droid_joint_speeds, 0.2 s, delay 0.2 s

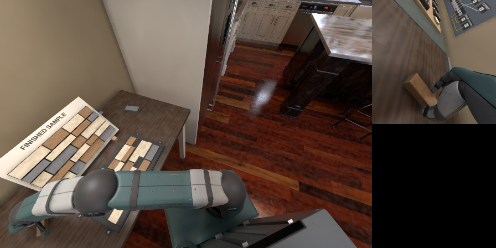R joints -75 65 60 14 -30, 256 735 847, 32 5 -94, -15 99 0, 23, tips 15 20 124, 16 72 126, 6 43 74. Torso joints 629. Base. Camera 10 149 1573, 57 -20 -80, -33 -94 0

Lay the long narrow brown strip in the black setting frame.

[0.00, -0.01, 0.02, -0.02, -0.03, 0.77, 0.000, 0.000, 0.000, 0.000, 0.000, 0.000, 0.000, 0.000, 0.000, 0.000, 0.000, 0.000, 0.00]
